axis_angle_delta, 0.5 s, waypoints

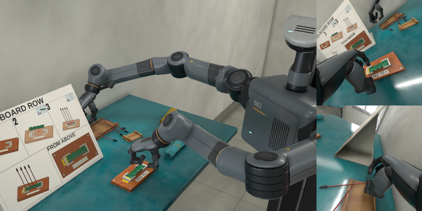R 587 -539 54, -7 23 -97, 94 34 1, 6, tips 18 31 107, 25 62 109, 6 44 75, -13 41 67. L 492 -172 65, 2 -2 -100, -72 70 -3, 21, tips 17 -20 107, 26 -72 109, 6 -44 74, -13 -40 66. Camera 899 750 764, -40 -81 -42, -91 42 5

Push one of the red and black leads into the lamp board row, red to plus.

right position: -0.4 -0.9 0.0; rotation: 0.02 0.03 1.00 4.2; thumb: 0.0 -0.1 0.0; index: 0.0 0.0 0.0; middle: 0.0 0.0 0.0; ring: 0.0 0.0 0.0
left position: -0.4 -0.9 0.0; rotation: -0.39 0.28 -0.88 0.7; gripper: 2.1; thumb: 0.1 0.1 0.0; index: 0.0 0.0 0.0; middle: 0.0 0.0 0.0; ring: 0.0 0.0 0.0
